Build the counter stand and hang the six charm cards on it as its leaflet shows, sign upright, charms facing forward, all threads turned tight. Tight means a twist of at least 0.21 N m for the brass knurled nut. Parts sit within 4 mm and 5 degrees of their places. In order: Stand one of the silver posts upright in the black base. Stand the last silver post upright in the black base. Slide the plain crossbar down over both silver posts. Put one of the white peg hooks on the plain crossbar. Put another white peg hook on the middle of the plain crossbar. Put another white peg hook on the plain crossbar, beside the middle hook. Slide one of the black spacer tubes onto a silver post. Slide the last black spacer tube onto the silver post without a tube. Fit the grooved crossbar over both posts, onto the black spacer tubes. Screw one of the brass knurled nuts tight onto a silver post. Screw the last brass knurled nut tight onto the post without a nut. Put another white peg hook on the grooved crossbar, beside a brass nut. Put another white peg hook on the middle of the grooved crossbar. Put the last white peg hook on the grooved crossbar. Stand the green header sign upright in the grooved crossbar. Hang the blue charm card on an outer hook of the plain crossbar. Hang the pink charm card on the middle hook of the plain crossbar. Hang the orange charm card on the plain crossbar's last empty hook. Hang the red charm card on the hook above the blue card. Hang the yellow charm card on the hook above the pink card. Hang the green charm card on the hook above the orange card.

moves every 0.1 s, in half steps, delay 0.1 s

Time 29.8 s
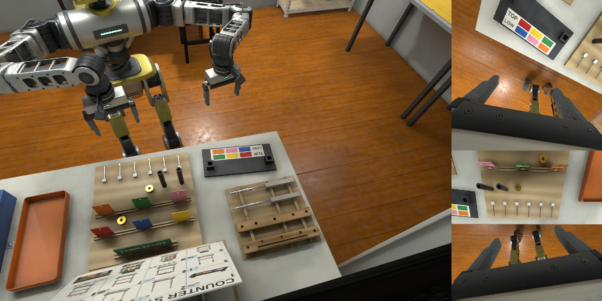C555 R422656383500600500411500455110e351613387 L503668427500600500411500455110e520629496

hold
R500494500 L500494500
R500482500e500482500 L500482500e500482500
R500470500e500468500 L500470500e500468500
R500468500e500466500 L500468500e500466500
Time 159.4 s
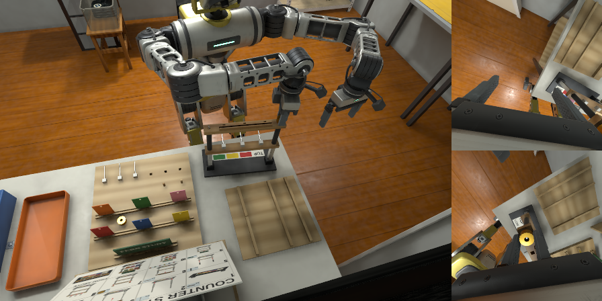C555 R551656392500600499487499401027e481605377 L600661398500600500408500462110e622623465

R500506500501606499500
R500506500501604499500e499486504
R500506500500604500500
R500506500500606500500
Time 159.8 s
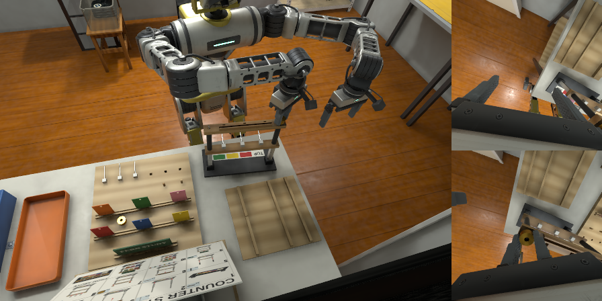C555 R551656392500600499421500438027e480601378 L600661398500600500408500462110e622623465

R500506500500606500500
R500506500501604499500e499482507
R500506500500604497500
R500506500499604499500
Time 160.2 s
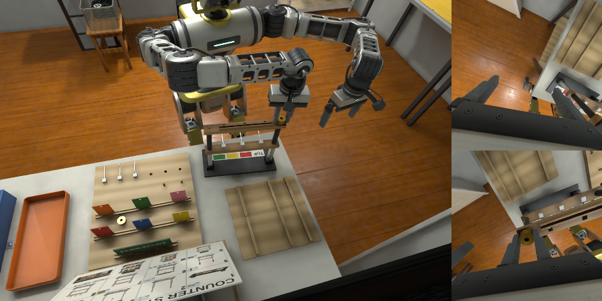C555 R551656392500600499401500511027e480598379 L600661398500600500408500462110e622623465

R500506500500606500500e500482508
R501506499501592499510
R500506500500518500505
R500502500500436500500
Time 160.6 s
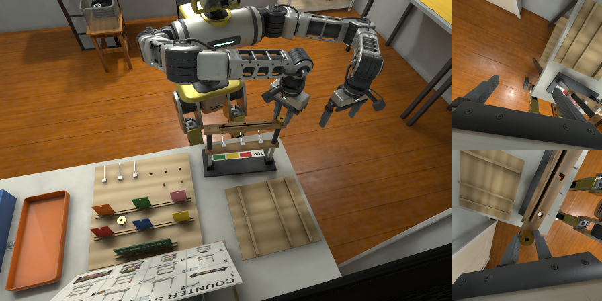C555 R551656392500600499434501575037e480594381 L600661398500600500408500462110e622623465

R500500500500398500500e500516492
R499500499499392501500
R500500500499390501500
R500500500500390503500e500516494
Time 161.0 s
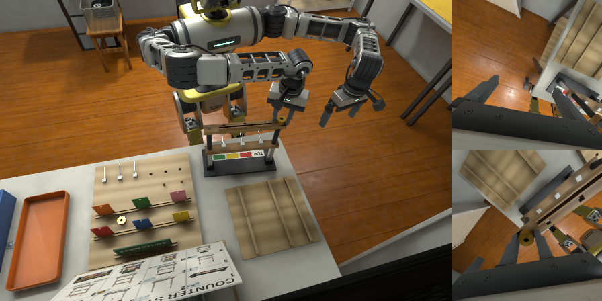C555 R551657392500600499403501524032e480597379 L600661398500600500408500462110e622623465

R500500500499390501500
R500500500500390500500
R500500500501390501500
R500500500500392503500e503512497
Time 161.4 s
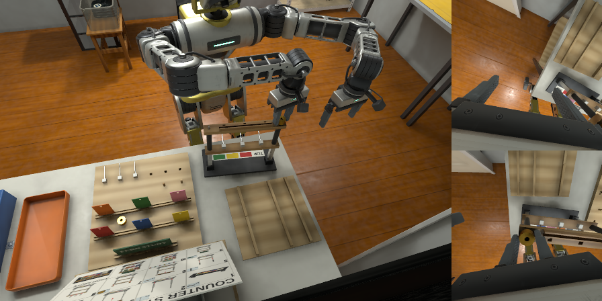C555 R551657392500600499416500446032e480602378 L600661398500600500408500462110e622623465

R500500500499392501500
R500500500499390501500
R500500500499390501500e501510499
R500502500500390500500
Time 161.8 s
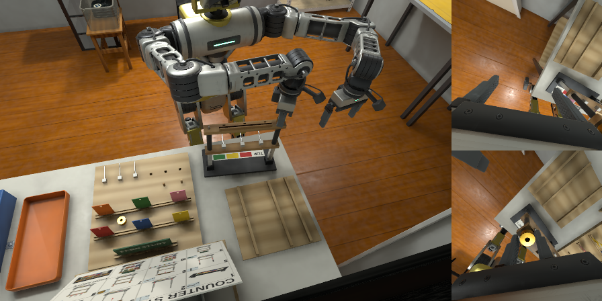C555 R551657392500600499481499402032e481605377 L600661398500600500408500462110e622622465

R500500500500390500500
R500500500500392503500
R500500500499392501500e501508499
R500500500499390501500
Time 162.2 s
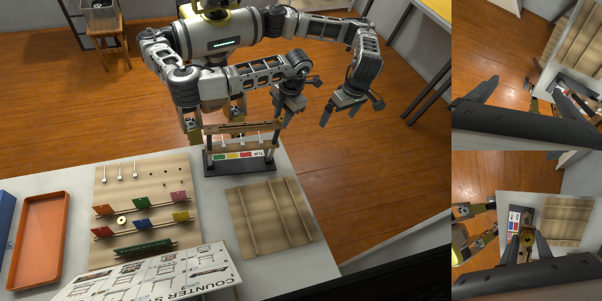C555 R551657392500600499558499419032e481608376 L600661398500600500408500462110e622623465

R499500499499390501500
R500502500500390503500e503508500
R501500501500390500500
R501500501500390500500
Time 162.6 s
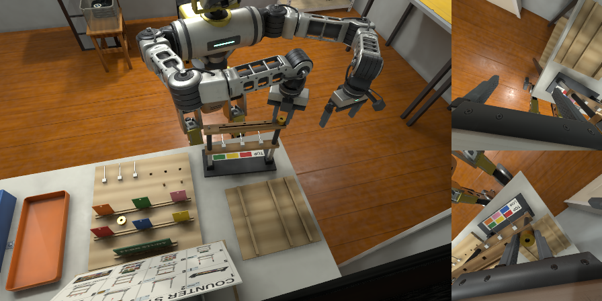C555 R551657392500600499599500486032e481610376 L600661398500600500408500462110e622623465

R500500500499392501500
R500500500499392501500e500502500
R500500500500390503500
R500500500500390503500
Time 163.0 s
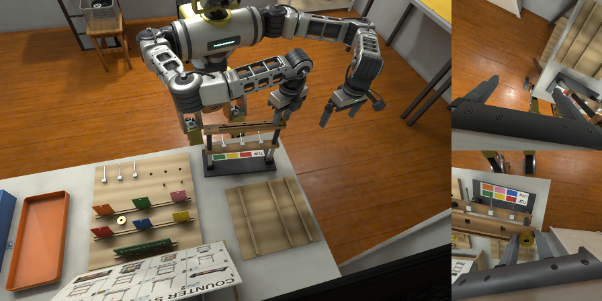C555 R551657392500600498578501562032e481612376 L600661398500600500408500462110e622623465

R500500500500390500500
R500500500500398500500e499504499
R500500500500436500500
R500500500500476500500
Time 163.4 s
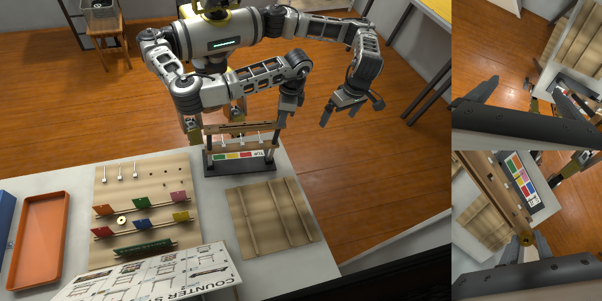C555 R551657392500600499511501599032e481613375 L600661398500600500408500462110e622623465

hold
hold
R500500500500546500490
R500500500500590500500
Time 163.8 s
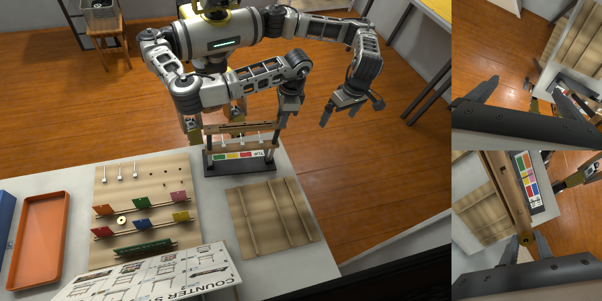C555 R551657392501600499500501600032e481613375 L600661398500600500408500462110e622623465

R500500500501608499500e497490500
R500500500501610499500
R500500500501610499492
R501500501500610500500
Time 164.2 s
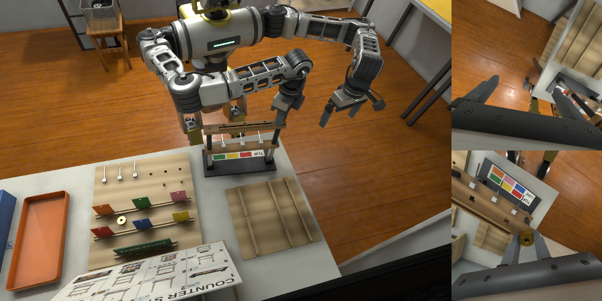C555 R551657392500600499566501575027e481612375 L600661398500600500408500462110e622623465

R501500501501610499500e499488501
R500500500501610499500
R500500500501610499500
R500500500501610499500
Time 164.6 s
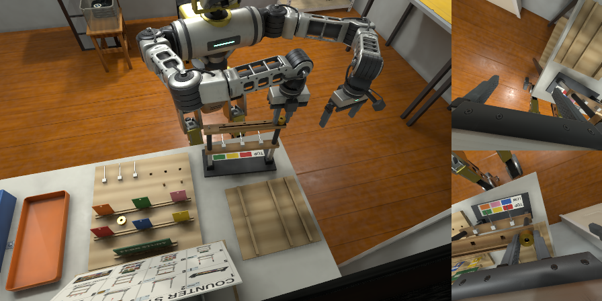C555 R551657392500600499600500503027e481610376 L600661398500600500408500462110e622623465

R500500500500608497500e494488500
R500500500500608497500
R500500500501610499500
R500500500501610499500e500486503
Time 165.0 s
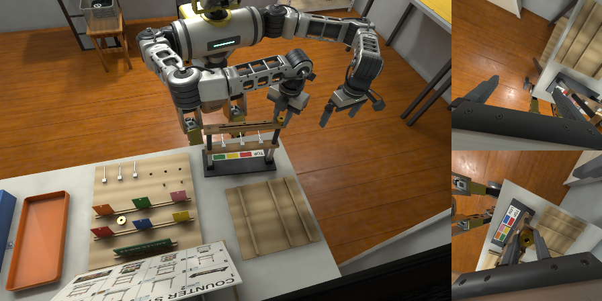C555 R551657392500600499572499430027e481608376 L600661398500600500408500462110e622623465

R500500500501610499500
R500500500501610499500
R500500500501610499500e497484503
R500500500501610499500
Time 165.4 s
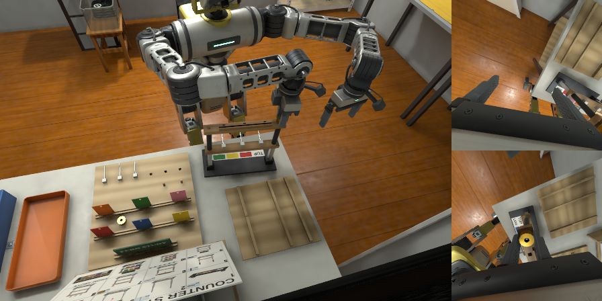C555 R551657392501600499498499400027e480606376 L600661398500600500408500462110e622623465

R500502500500610500500
R500502500500608500500
R500502500501608499500e496482504
R500502500500610497500
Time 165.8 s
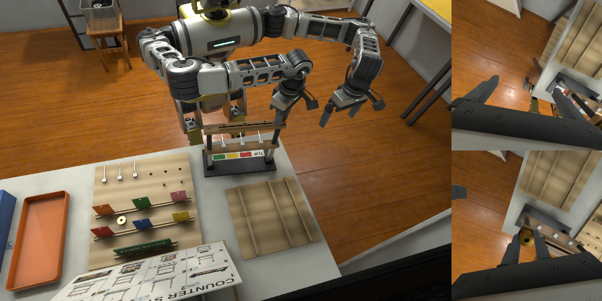C555 R551657392500600499426499432027e480603377 L600661398500600500408500462110e622623465

R500502500500610497500
R501502501501610499500e499482507
R501502501501610499500
R500500500501608499500
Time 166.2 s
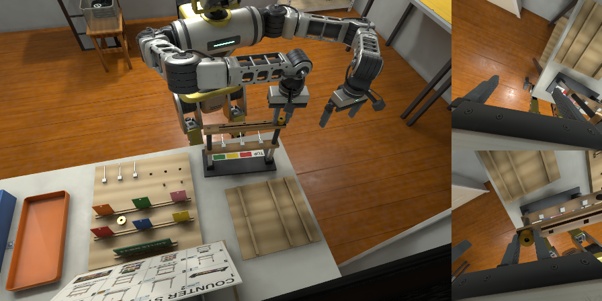C555 R551657392500600499400501507027e480599379 L600661398500600500408500462110e622623465

R500502500500608497500
R500502500500594497510e500480508
R500500500500520500505
R503500500500438500500
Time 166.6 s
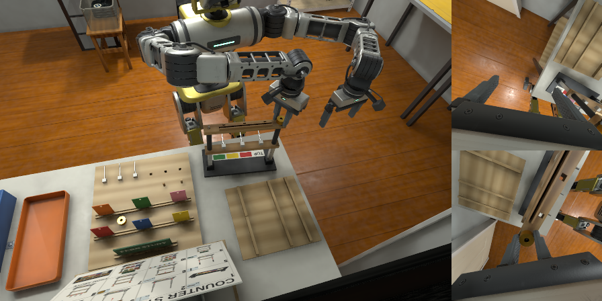C555 R551657392500600499433501574037e480595380 L600661398500600500408500462110e622623465

R501500499500398500500
R500500500499392501500e498516493
R500500500499392501500
R500498500499390501500
